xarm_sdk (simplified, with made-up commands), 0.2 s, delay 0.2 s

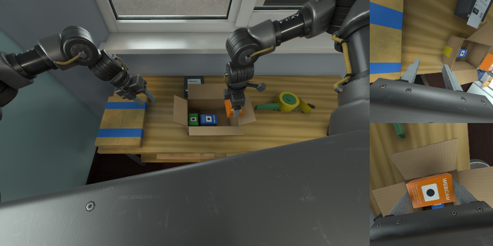R 426 -300 159, -4 -21 -98, -99 17 1, 89. L 506 80 190, -7 -42 -91, -16 -89 43, 54. Base. Camera 113 -11 691, 45 -9 -89, -19 -98 0
right.set_servo_cartesian([425.7, -299.7, 158.8, 179.7, -12.4, -99.5])
right.set_gripper_position(689)
left.set_servo_cartesian([506.1, 79.8, 190.1, 154.8, -0.1, -10.4])
left.set_gripper_position(418)
base.move(0.0, 0.0, 0.0)

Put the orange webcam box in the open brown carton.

right.set_servo_cartesian([429.4, -292.2, 67.9, 179.7, -11.9, -100.5])
right.set_gripper_position(672)
left.set_servo_cartesian([505.6, 78.7, 190.4, 154.9, -0.1, -10.4])
